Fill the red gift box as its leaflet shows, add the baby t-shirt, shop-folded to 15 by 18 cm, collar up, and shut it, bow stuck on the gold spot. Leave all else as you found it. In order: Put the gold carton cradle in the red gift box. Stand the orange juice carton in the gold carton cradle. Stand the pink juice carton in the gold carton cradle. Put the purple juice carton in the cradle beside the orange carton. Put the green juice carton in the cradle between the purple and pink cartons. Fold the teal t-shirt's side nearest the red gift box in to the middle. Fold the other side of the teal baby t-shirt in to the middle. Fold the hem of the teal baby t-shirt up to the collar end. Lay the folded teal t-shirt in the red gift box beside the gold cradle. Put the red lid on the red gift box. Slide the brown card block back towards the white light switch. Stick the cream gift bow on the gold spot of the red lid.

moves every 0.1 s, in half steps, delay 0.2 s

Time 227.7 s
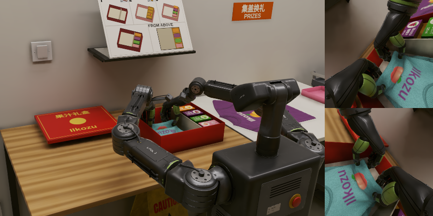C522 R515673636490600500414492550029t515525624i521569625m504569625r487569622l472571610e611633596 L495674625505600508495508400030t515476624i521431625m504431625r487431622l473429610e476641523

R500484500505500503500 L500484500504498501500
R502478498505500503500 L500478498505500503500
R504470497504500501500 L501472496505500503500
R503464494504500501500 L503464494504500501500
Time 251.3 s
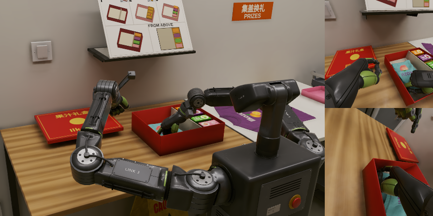C522 R515678592505600499402505517000t533578594i529610621m505540564r490538559l478538555e613627594 L473644581551582527547500412000t532422595i529390621m506460564r490463559l478462555e453639478

R506500501
R511500505
R513498508
R516498510
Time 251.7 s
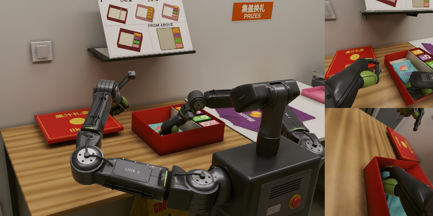C522 R515679592505600499402505517000t533578594i529610621m505540564r490538559l478538555e613628595 L473644581551582527547500412000t532422595i529390621m506460564r490463559l478462555e453638478

R516498510i499499501
R515498508
R515500508
R515500508i499498501
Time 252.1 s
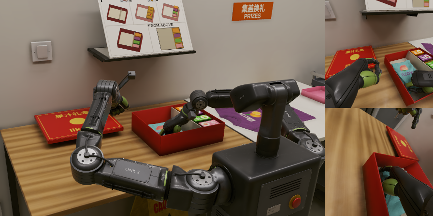C522 R518679594505600499402505517000t533578594i529611621m505540564r490538559l478538555e616629595 L473645581551582527547500412000t532422595i529390621m506460564r490463559l478462555e453639478

R515500508
R511500507i499497501
R508498503
R506498501
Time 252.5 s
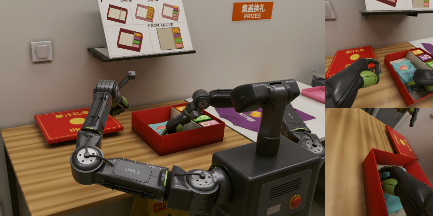C522 R521679596505600499402505517000t533578594i529611621m505540564r490538559l478538555e618630596 L473644581551582527547500412000t532422595i529390621m506460564r490463559l478462555e453639478

R504496499i500497500
R502492500
R500486498
R497480496i500501500
